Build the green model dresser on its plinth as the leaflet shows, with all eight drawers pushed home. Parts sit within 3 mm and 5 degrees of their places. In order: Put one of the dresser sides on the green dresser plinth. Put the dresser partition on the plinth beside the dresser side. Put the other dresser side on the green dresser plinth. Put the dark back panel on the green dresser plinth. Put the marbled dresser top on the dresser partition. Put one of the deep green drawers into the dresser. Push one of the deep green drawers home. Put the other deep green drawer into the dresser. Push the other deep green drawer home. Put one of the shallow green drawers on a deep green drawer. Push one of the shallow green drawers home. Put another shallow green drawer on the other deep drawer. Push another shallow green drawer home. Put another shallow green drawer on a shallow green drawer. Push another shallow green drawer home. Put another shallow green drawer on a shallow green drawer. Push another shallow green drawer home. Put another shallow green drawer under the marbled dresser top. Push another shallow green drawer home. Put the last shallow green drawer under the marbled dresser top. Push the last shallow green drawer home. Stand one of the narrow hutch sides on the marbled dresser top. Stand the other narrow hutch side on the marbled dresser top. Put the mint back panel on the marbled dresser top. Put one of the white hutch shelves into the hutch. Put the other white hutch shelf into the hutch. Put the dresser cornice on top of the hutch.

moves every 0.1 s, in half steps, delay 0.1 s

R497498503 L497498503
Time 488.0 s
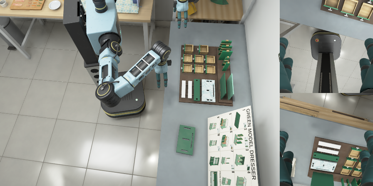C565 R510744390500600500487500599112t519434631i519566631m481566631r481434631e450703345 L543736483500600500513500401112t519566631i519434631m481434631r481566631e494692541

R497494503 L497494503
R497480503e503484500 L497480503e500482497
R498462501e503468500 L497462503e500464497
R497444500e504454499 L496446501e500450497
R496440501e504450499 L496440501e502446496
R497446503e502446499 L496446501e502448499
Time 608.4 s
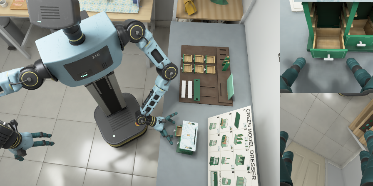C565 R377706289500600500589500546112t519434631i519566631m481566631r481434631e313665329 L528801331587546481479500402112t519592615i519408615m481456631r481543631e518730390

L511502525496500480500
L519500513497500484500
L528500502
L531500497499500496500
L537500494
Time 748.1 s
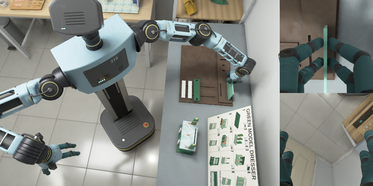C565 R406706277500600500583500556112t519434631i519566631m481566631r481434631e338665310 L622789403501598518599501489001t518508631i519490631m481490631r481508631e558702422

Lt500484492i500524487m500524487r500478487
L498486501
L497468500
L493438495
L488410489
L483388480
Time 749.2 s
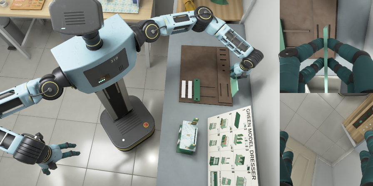C565 R406706277500600500583500556112t519434631i519566631m481566631r481434631e338665309 L617760396503598518599500488000t518506631i519491631m481492631r481507630e558688434

L428456401e511504472
L424474394500504503500
L422484391
L420490389
L420490392498502501500
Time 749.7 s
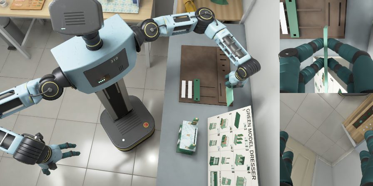C565 R406706277500600500583500556112t519434631i519566631m481566631r481434631e338665309 L603751375502598518599500486000t518506631i519491631m481492631r481507630e560689429

L420490392498504501500
L420490392
L422490391
L422490391501502502500m500523487r500479489
L422490391501504502500
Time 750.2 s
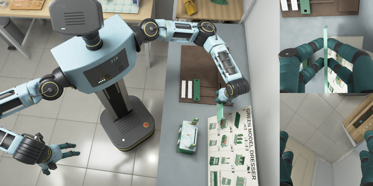C565 R406706277500600500583500556112t519434631i519566631m481566631r481434631e338665310 L586749352502598518599501484000t518506631i519491631m481492631r481507630e561696415

L421492393
L421494393498504501500
L424504399
L429520408
L443538430
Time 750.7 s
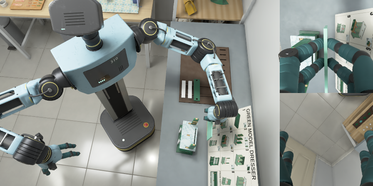C565 R406706276500600500583500556112t519434631i519566631m481566631r481434631e338665310 L570748328502598519598502482000t519506631i519491631m481492631r481507631e558701394

L462548462
L478542487
hold
L497510505
hold
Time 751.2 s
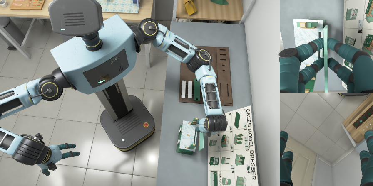C565 R406706276500600500583500556112t519434631i519566631m481566631r481434631e338665310 L562756319502598518598502482000t519506631i519491631m481492631r481507631e554705386

hold
hold
L488502508500506500500
L479504515500510500500
L479504515
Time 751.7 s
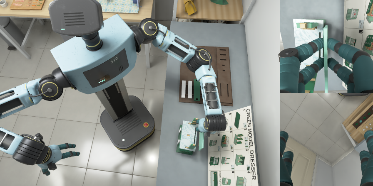C565 R406706276500600500583500556112t519434631i519566631m481566631r481434631e338665310 L561756319502598518598502481000t519506631i519491631m481492631r481507631e554705386

hold
hold
hold
hold
Lt500484491i500524486r500480489
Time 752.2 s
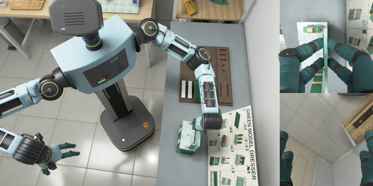C565 R406706276500600500583500556112t519434631i519566631m481566631r481434631e338665310 L559757321503598518597502478000t519506631i519491631m481492631r481507631e554706388

hold
hold
L500500506
hold
hold
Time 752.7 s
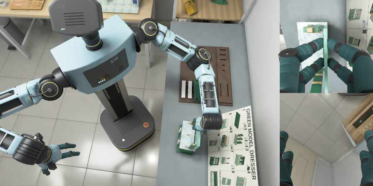C565 R406706276500600500583500556112t519434631i519566631m481566631r481434631e338665310 L559757321502598518597502478000t519506630i519491631m481492631r481507631e554706388

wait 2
L495500504e502494499
L491500505
L488502505498500501500
L491506505
L495510504
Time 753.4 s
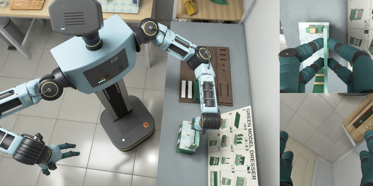C565 R406706276500600500583500556112t519434631i519566631m481566631r481434631e338664310 L557758322502598518597502478000t519506630i519491631m481492631r481507631e554705389

L498512501
L500512503
L500512503
L500512503
L500514503
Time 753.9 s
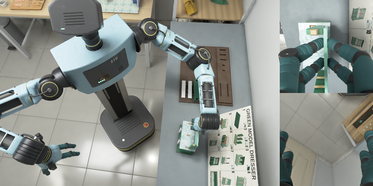C565 R406706276500600500583500556112t519434631i519566631m481566631r481434631e338664310 L557760322502598517597502478000t519506630i519491631m481492631r481507631e554706389

L500514503
hold
hold
L500502503
hold
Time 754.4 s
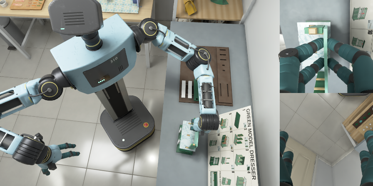C565 R406706276500600500583500556112t519434631i519566631m481566631r481434631e338664310 L557762322502598518597502478000t519506630i519491631m481492631r481507631e554707389

hold
hold
hold
L500500503t500484492r500481490
hold
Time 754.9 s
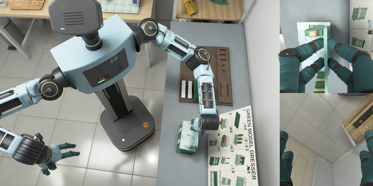C565 R406706276500600500583500556112t519434631i519566631m481566631r481434631e338664310 L557762322502598518597502478000t519506630i519491631m481492631r481507631e554707389

hold
hold
hold
hold
hold
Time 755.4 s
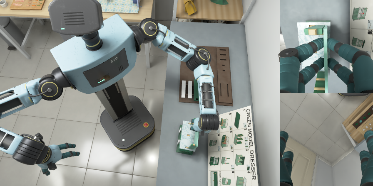C565 R406706276500600500583500556112t519434631i519566631m481566631r481434631e338664310 L557762322502598518597502478000t519506630i519491631m481492631r481507631e554707389

hold
Lt500487494i500520489m500519490r500485493
Lt500495498i500508497m500508497r500494498
Lt500501500i500499500m500499500r500501500
Lt500503500i500497500m500497500r500503500
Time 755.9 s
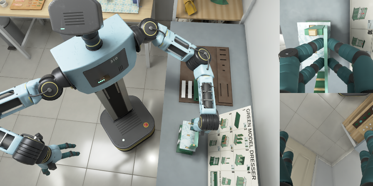C565 R406706276500600500583500556112t519434631i519566631m481566631r481434631e338664310 L557762322502598518597502478000t519507631i519491631m481492631r481508631e554707389

Lt500505500i500495500m500495500r500505500
Lt500508500i500493500m500492500r500508500
Lt500507500i500495500m500494500r500506500
L500498503t500504500m500497500
L500496503
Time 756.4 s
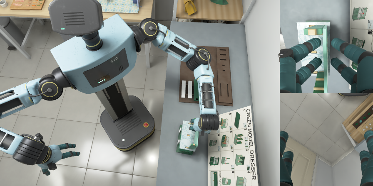C565 R406706276500600500583500556112t519434631i519566631m481566631r481434631e338664310 L557762322502598518597502478016t519516631i519484631m481484631r481516631e554707389

L500490503
L500478503
L500458503
L500440503
L500436503e510472494
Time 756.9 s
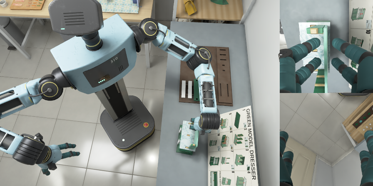C565 R406706276500600500583500556112t519434631i519566631m481566631r481434631e338664310 L557758322502598517597502477017t519516631i519483631m481484631r481517631e554706389

L500442503e513466494
L498462501e510470494
Le505484493
hold
L500498503
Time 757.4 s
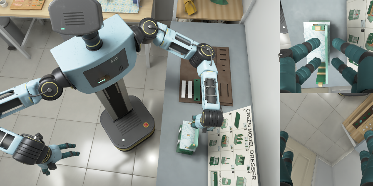C565 R406706276500600500583500556112t519434631i519566631m481566631r481434631e338665310 L557749322502598517597502478017t519516631i519483631m481484631r481517631e556700389

hold
hold
L498500528t500507500i500494500m500493500r500506500
L497500555497498500500
L495504592
L493510617496496501500r500503500
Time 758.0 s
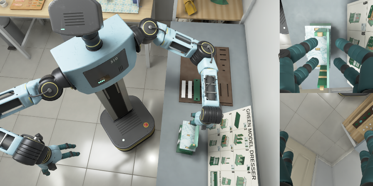C565 R406706276500600500583500556112t519434631i519566631m481566631r481434631e338664310 L557749326502599517598502478027t519522631i519479631m481478631r481521631e557700392

L492524631494496502500
L490542633494496502500
L489562623494496502500
L489580613494496502500
L491592600494494502500
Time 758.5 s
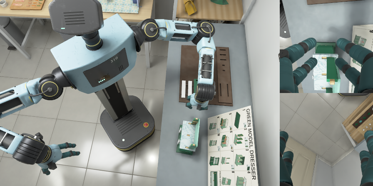C565 R406706277500600500583500556112t519434631i519566631m481566631r481434631e338664310 L555757352502599512598501481030t519523631i519477631m481477631r481523631e560697419

L492600594494496502500
L492604592493496501500
L493604593493496501500
L491598597493496501500
L492588604493496501500
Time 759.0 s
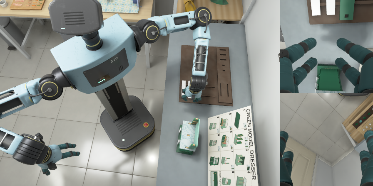C565 R406706276500600500583500556112t519434631i519566631m481566631r481434631e338665310 L553779372500600507599501484030t519523631i519477631m481477631r481523631e557691436

L489572615493496501500
L489554625494494500500
L489536631494494500500
L489524628494496500500
L491526600494498500500
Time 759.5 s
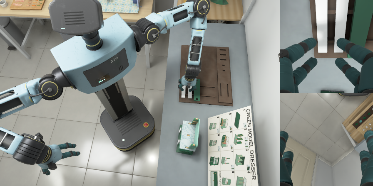C565 R406706277500600500583500556112t519434631i519566631m481566631r481434631e338665310 L552792396500600502599500488030t519523631i519477631m481477631r481523631e554681445

L494532563
L498528531
hold
hold
hold
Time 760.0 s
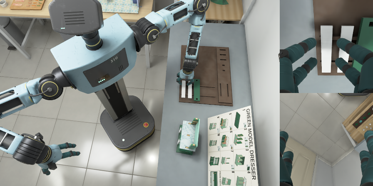C565 R406706277500600500583500556112t519434631i519566631m481566631r481434631e338665309 L551797407500600500599500488030t519523631i519477631m481477631r481523631e553677446

hold
hold
hold
L499500498
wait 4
L497520503
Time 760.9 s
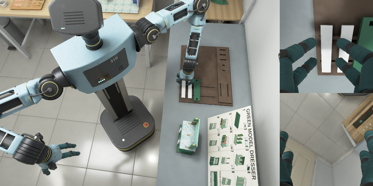C565 R406706277500600500583500556112t519434631i519566631m481566631r481434631e338665309 L551797407500600501599500488030t519523631i519477631m481477631r481523631e553677446

L497540503
L497552503
L498550501
L498544501
L498538501500500500500
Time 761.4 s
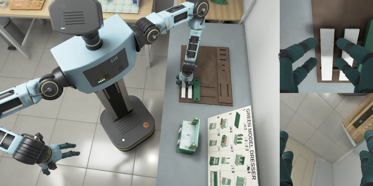C565 R406706277500600500583500556112t519434631i519566631m481566631r481434631e338665309 L551805407500600500599500488030t519523631i519477631m481477631r481523631e553683445

L498524501
hold
hold
hold
Lt500495500i500506500m500506500r500495500
hold
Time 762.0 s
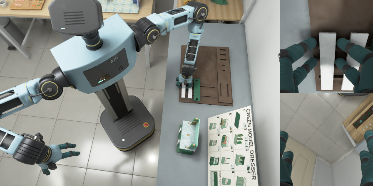C565 R406706277500600500583500556112t519434631i519566631m481566631r481434631e338665309 L550810407500600501599500488030t519523631i519477631m481477631r481523631e553688444

Lt500495500i500506500m500506500r500495500
Lt500495500i500503500m500506500r500495500
Lt500498499i500505498m500504498r500496498
Lt500494498i500511496m500510496r500490496
Lt500491496i500517493m500516493r500484494
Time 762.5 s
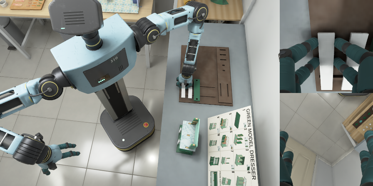C565 R406706277500600500583500556112t519434631i519566631m481566631r481434631e338665309 L550810407500600501599500488021t519518631i519481632m481482632r481519632e553688444

Lt500490496i500517493m500517493r500483494
L500496500m500516494
L499480496r500484494
L497458484500500497500
L490438458498500491500
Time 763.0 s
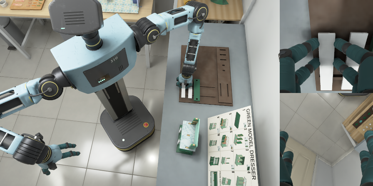C565 R406706277500600500583500556112t519434631i519566631m481566631r481434631e338665309 L551809407500600501599500488019t519518630i519483631m481483631r481518631e553687444

L486426428497502481500
L482424405495502470500
L480428391493504461500
L479432384492504457500
L480432382491504455500
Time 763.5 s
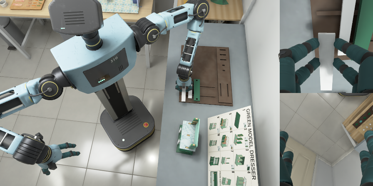C565 R406706277500600500583500556112t519434631i519566631m481566631r481434631e339665309 L548795392514599499598486487019t519518630i519483631m481483631r481518631e554685444

L480432382491504453500e507584447
L480432382491504453500
L479432381489504451500
L478434382491504453500
L476442381491504453500
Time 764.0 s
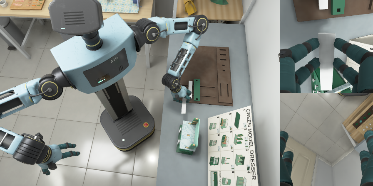C565 R406706276500600500583500556112t519434631i519566631m481566631r481434631e339665309 L545780367545589492588454485019t519518630i519483631m481483631r481518631e555702433

L475452376491504453500
L477468372491504453500
L477480369492502454500
L483492372493504458500
L492498383494504463500
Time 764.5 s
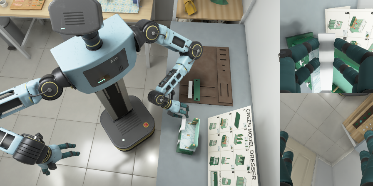C565 R406706276500600500583500556112t519434631i519566631m481566631r481434631e338665309 L541771341571569486567427487019t519518630i519483631m481483631r481518631e548721408

L512504416493504474500
L529506454
L530504482
L519502497
hold
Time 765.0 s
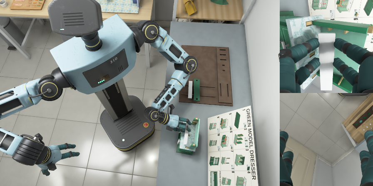C565 R406706276500600500583500556112t519434631i519566631m481566631r481434631e338665310 L544771324582555483554416488019t519518630i519483631m481483631r481518631e542725394

hold
hold
L504498502500498500500
L511498504501494502500
L513498502501492502500
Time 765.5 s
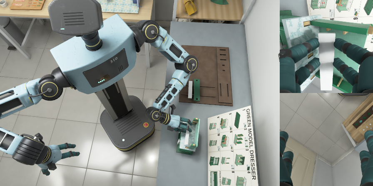C565 R406706276500600500583500556112t519434631i519566631m481566631r481434631e338665310 L544772324582555483554416488019t519518630i519483631m481483631r481518631e543725394

L511500501500492500500
hold
hold
L500498500
L500498497
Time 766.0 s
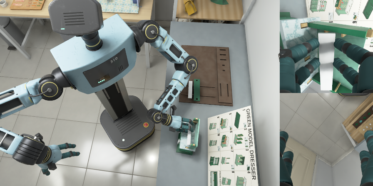C565 R406706276500600500583500556112t519434631i519566631m481566631r481434631e338665310 L546772324582555486554416491019t519518630i519483631m481483631r481518631e542725393

hold
hold
L503500500500504500500
L507500502500506500500
L510500502500508500500
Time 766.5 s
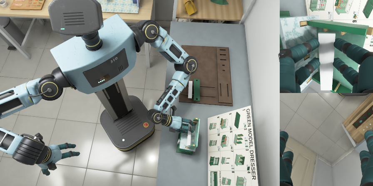C565 R406706276500600500583500556112t519434631i519566631m481566631r481434631e338665310 L546771323582555486554416490019t519518630i519483631m481483631r481518631e542725393

L511500504
L513500502500504500500
L513500502
L510502502
hold
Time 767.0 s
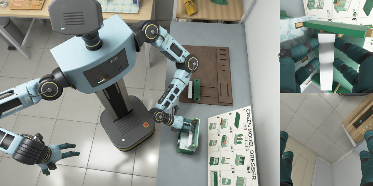C565 R406706276500600500583500556112t519434631i519566631m481566631r481434631e338665310 L549772323582555483554416488019t519518630i519483631m481483631r481518631e544723395

L503502503
hold
hold
hold
hold
L501500504
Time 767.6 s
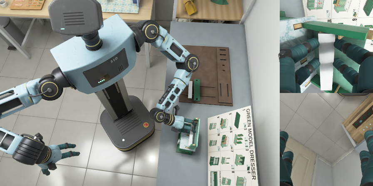C565 R406706276500600500583500556112t519434631i519566631m481566631r481434631e338665310 L549772323582555483554416488019t519518630i519483631m481483631r481518631e544723395

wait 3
Lt500493498i500512496m500512496r500488496
Lt500498500i500504499m500504499r500496499
Lt500501500i500499500m500499500r500501500
Lt500503500i500497500m500497500r500503500
Lt500503500i500497500m500497500r500503500
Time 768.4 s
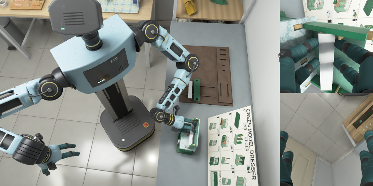C565 R406706276500600500583500556112t519434631i519566631m481566631r481434631e338665310 L549772323582555483554416488021t519519631i519482631m481482631r481519631e544723395

hold
Li500497500m500497500r500502500
hold
Lt500501500
hold
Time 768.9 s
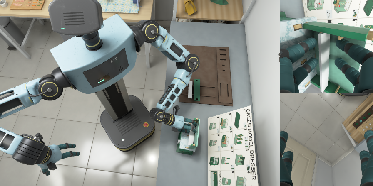C565 R406706276500600500583500556112t519434631i519566631m481566631r481434631e338665310 L549772323582555483554416488029t519522631i519477631m481477631r481523631e544723395

Lt500501500
L494496502
L487494500499500498500
L481488493498500491500
L480484486495500485500
L482482479495500478500
L485486476495500478500
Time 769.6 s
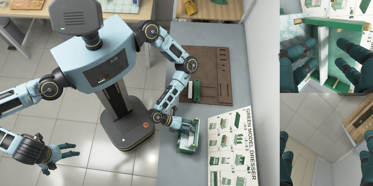C565 R406706276500600500583500556112t519434631i519566631m481566631r481434631e338665310 L547770321585550482549414489029t519523631i519477631m481477631r481523631e543724393

L490490482497500484500
hold
hold
hold
L503498497499500498500
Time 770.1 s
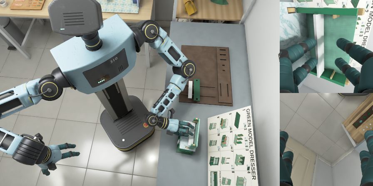C565 R406706276500600500583500556112t519434631i519566631m481566631r481434631e338665310 L545768318589543482541409491029t519523631i519477631m481477631r481523631e540725388

L504498489497500497500
L506498489
L508500493
L510500499
L511500501
